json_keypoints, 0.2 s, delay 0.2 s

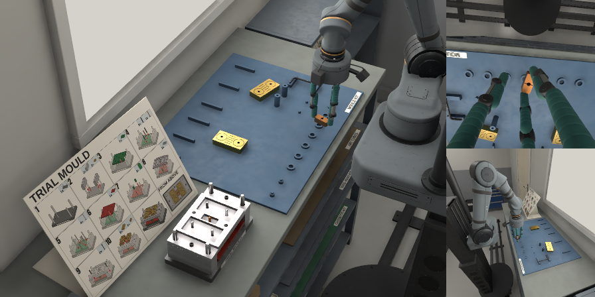R 301 -65 92, 0 -1 -100, -72 70 0, 47. Base. Camera -127 1411 1331, 34 -66 -67, -89 -45 -1
{"arm": {"points": [301.0, -64.3, 212.0, 324.8, -88.3, 92.1, 276.7, -41.7, 91.9]}, "base": [0.0, 0.0, 0.000]}

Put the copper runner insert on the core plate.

{"arm": {"points": [323.3, 34.1, 229.6, 344.7, 16.2, 109.4, 301.3, 54.1, 109.9]}}
